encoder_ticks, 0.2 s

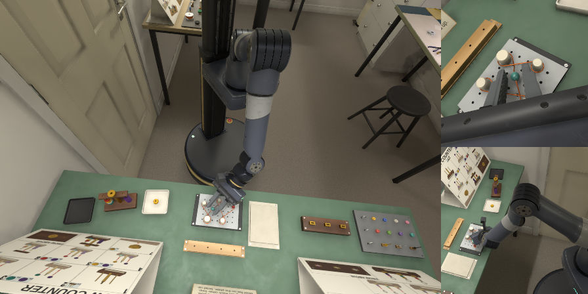R joints 29 64 86 79 -35 140, 502 -385 37, 18 -74 -65, -97 -23 -1, 25. Torso joints 546. Camera 680 -506 802, -43 30 -85, 50 86 6
2375,2775,3022,2947,1654,3638,25,546

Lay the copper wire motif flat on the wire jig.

2375,2765,3027,2955,1655,3629,25,546
